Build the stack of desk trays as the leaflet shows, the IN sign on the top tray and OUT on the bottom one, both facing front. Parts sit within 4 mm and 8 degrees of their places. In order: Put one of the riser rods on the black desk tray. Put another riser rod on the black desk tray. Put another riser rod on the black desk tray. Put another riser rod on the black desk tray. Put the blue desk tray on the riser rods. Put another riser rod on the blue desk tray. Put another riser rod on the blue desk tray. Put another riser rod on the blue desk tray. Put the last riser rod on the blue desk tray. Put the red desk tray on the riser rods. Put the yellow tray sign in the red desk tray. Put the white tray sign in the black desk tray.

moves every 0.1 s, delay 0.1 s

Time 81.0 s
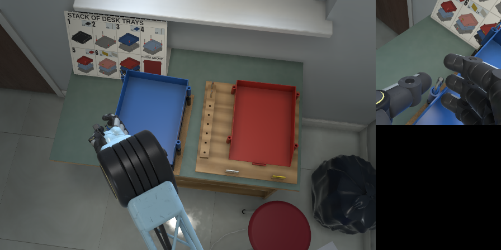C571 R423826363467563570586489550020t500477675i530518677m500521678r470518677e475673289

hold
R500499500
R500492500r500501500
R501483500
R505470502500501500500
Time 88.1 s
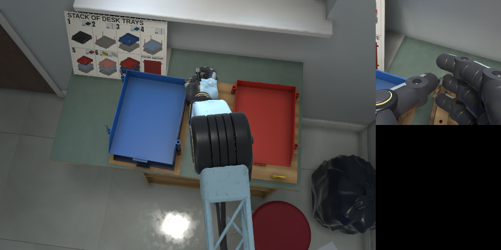C571 R511820411502562578599489506003t500488675i530506677m500514679r470507677e515678302

R472475497500496500500t500505498m500490496r500499500
R481485498500497500500
R491494500
hold
hold
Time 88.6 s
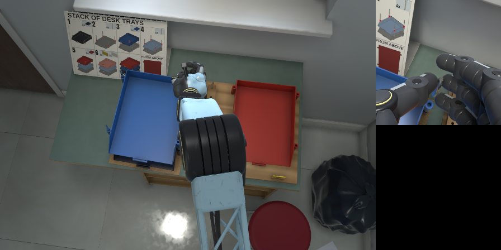C571 R500810410498563578599489511002t500487675i530506677m500514679r470506677e510668297

hold
hold
hold
R500506497
R500512494
R499517493
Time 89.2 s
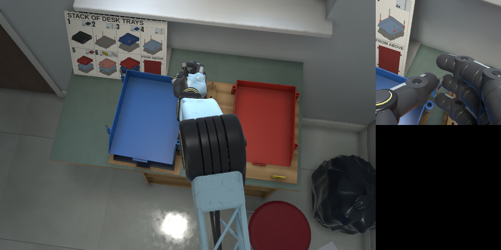C571 R500811410498563578599489511002t500487675i530506677m500514679r470506677e510669298

R499518494
R499518495e495512505
R500516497e496512505
R499515498
R501514499
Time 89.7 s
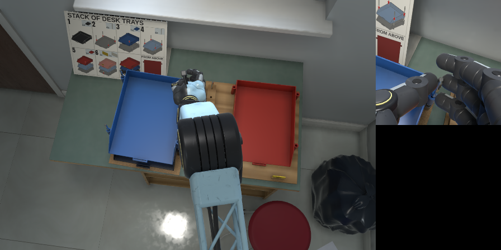C571 R500820407498563578599489511002t500487675i530506677m500514679r470506677e509674300

R501513500
R500511500
R500506500
hold
hold
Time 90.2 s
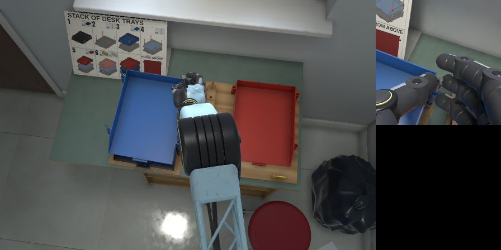C571 R500826407498563578599489511002t500487675i530506677m500514679r470506677e510679302

hold
hold
Rt500503499m500492497
Rt500501500m500497499
Rt500499500m500501500
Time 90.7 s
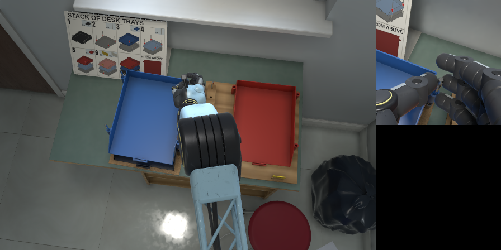C571 R500826407498563578599489511003t500487676i530506677m500514679r470506677e510679302

Ri500501500r500501500
Ri500502500m500501500r500502500
Rt500499500m500501500
Rt500497499i500504500m500503499r500504500
Rt500493499i500509500m500506499r500509500
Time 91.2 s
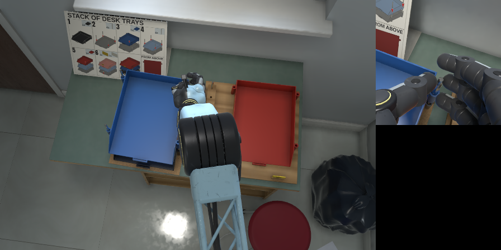C571 R500826407498563578599489511006t500486676i530507677m500516679r470508677e510679302

Rt500490500i500513501m500508499r500513501
Ri500512501m500505500r500511501
Rr500507501
hold
R500499500
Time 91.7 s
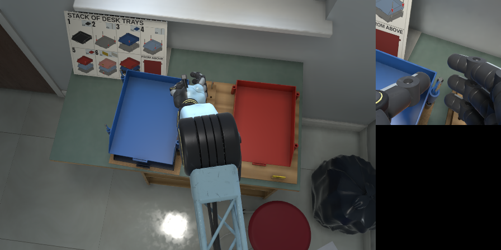C571 R500826407498563578599489511023t500476676i530521678m500523678r470521678e510679302

R500493500
R501484500
R504472502
R510467506500501500500
R523481515499503500500
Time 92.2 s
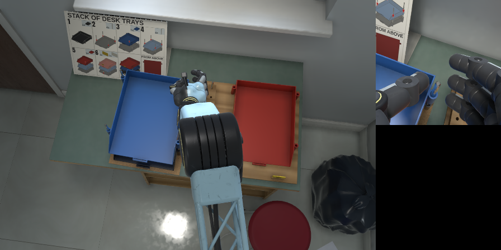C571 R501820407498562578599489511024t500475676i530522678m500523678r470522678e510675300

R536502523499505500500
R543516528500506500500
R543521527500505500500
R533528521500504500500e512533514
R524538514500503500500e507539514
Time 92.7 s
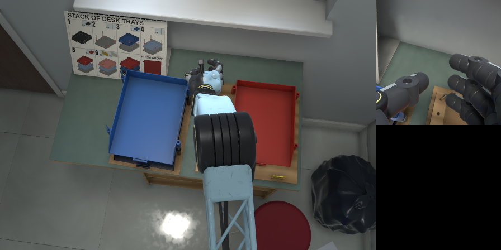C571 R517820418504563577599489504024t500475676i530522678m500523678r470522678e518679303

R512548508e504546515
R507552504501501500500
R503550501
R501545499
R499533499
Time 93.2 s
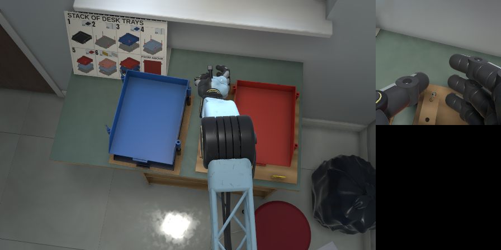C571 R525843423507563577599489501024t500475676i530522678m500523678r470522678e521701310

R499522499
R500510499
hold
R500500500
hold
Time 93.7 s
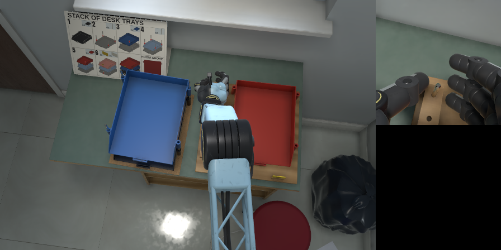C571 R525853423507563577599489501024t500475676i530522678m500523678r470522678e522710311

R500501500t500502500i500499500m500498500r500499500
R500507500t500501500i500500501m500499500
R500514500t500504499i500499500m500497499r500498500
R499518500t500502500i500498500m500498500
R500516500t500502500
R500509500t500500501i500499500
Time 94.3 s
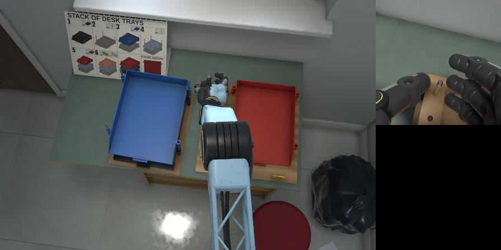C571 R525858423507563577599489501019t500478675i530522678m500521678r470520678e522715311

R500503500i500499500
hold
Rt500502500i500499500m500498500r500499500
Rt500506500i500495500m500495500r500495500
Rm500495500
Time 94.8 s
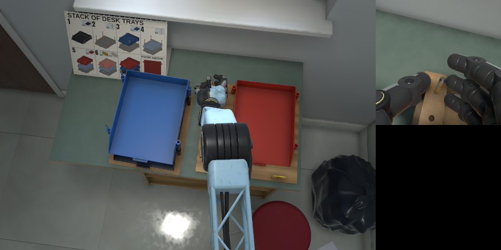C571 R525860423507563577599489501018t500478676i530520678m500520678r470520678e522717312

Rt500506500i500495500m500495500r500495500
Rt500506500i500495500m500494500r500495500
Rt500506500i500495500m500494500r500495500
Rt500501500i500495500m500499500r500495500
Ri500495500r500495500
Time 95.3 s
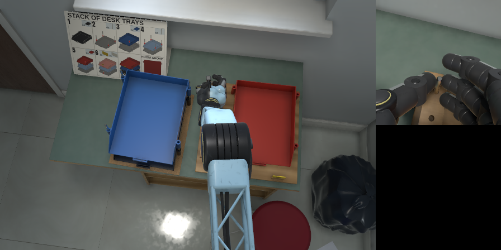C571 R525860423507563577599489501004t500485677i530513678m500513679r470513678e522717312

Rt500503499i500500499m500497499r500500499
Rt500506497i500500499m500495498r500500499
Rt500509497i500499499m500493498r500499499
Rt500510496i500498499r500498499
Rm500492497
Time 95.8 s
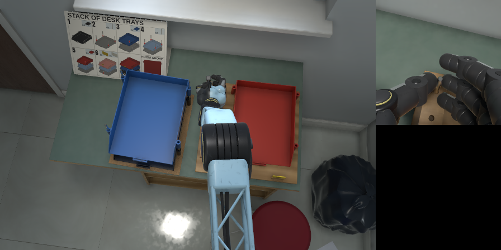C571 R525860423507563577599489501003t500487676i530510677m500514679r470510677e522717312

Rt500507497
R500498500
R500492500m500490496e496492499
R500484500
R500476500
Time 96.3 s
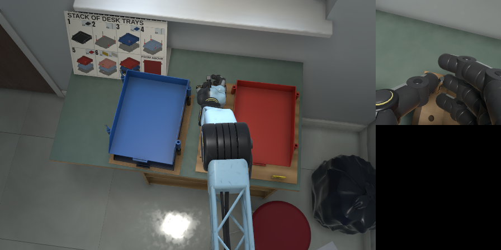C571 R525860423507563577599489501002t500488676i530508676m500515679r470508676e521716312

R501471500
R501466500
R500461500
R497454497
R495449491e494451488
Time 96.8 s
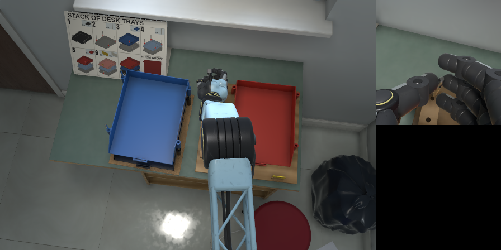C571 R525844423507563578599489501002t500488676i530508676m500514679r470508676e521702310

R492449484500499500500e493448485
R489455476499498500500
R484469466499497500500
R479483457500496500500
R476491451500496500500
